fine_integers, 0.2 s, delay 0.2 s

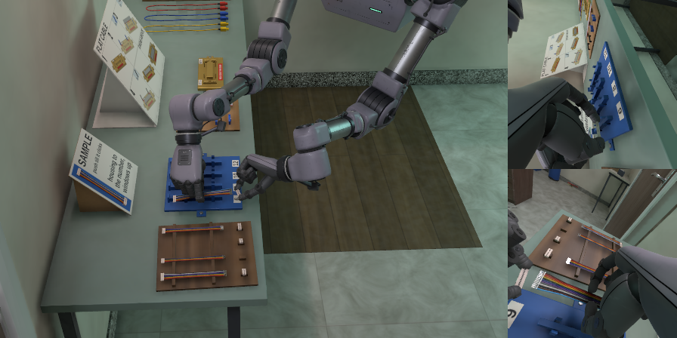R 683 -56 53, -11 9 -99, 85 53 -5, 6, tips 15 31 109, 22 58 110, 5 45 62, -12 43 56, -28 40 51. L 612 15 61, 62 -42 -67, 46 88 -13, 10, tips 14 -30 124, 22 -65 125, 5 -45 63, -12 -42 56, -28 -39 51. Base. Camera 1595 819 1146, -62 -48 -62, -62 79 1
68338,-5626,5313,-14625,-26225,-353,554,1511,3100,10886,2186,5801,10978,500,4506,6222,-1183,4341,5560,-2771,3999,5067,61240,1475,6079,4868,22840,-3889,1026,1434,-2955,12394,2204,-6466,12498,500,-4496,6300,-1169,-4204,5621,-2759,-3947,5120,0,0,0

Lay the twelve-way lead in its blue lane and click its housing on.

68351,-5683,5341,-14628,-26231,-352,0,1653,3959,10518,2089,5125,10638,500,4515,6224,-1163,4348,5557,-2730,3927,5116,61259,1416,6101,4863,22834,-3891,0,1698,-4155,12091,2111,-5360,12162,500,-4499,6291,-1158,-4208,5613,-2736,-3955,5113,-8433,-6889,-193
